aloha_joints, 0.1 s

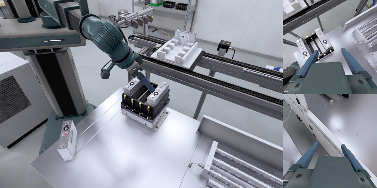R joints 0 21 21 0 -45 0, 661 -168 346, 71 0 -71, 1 -100 0, 80. L joints 26 57 96 -32 -85 83, 511 534 314, -16 51 -84, 95 30 0, 80. Torso joints 741. Camera 983 409 690, -73 17 -67, 21 98 2
[0.451, 0.057, 0.096, -0.563, -1.491, 1.454, 1.00, -0.002, 0.021, 0.021, 0.006, -0.786, -0.008, 1.00, 0.741]

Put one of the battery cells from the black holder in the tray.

[0.496, 0.062, 0.101, -0.619, -1.541, 1.544, 1.00, -0.002, 0.021, 0.021, 0.005, -0.786, -0.007, 1.00, 0.741]
